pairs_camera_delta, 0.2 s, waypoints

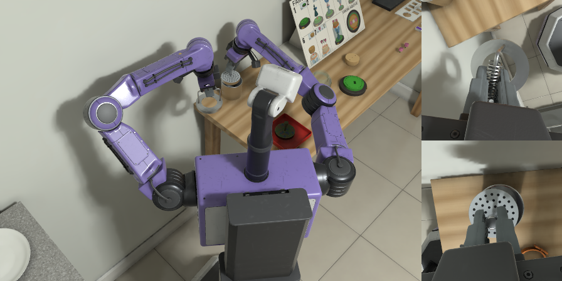R 78 -278 1755, -24 45 86, 65 -58 49, 15. L -5 -167 1531, 13 43 89, 16 88 -45, 14. Base. Camera 1302, 0 -65 -76

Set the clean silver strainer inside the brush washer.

R: position x=+6 y=+0 z=+11 rotation rx=+0.1 ry=+0.0 rz=+0.0 grip=-15 | L: position x=+0 y=+0 z=+0 grip=-14 | base forward=+0 left=+0 turn_left=+0.0
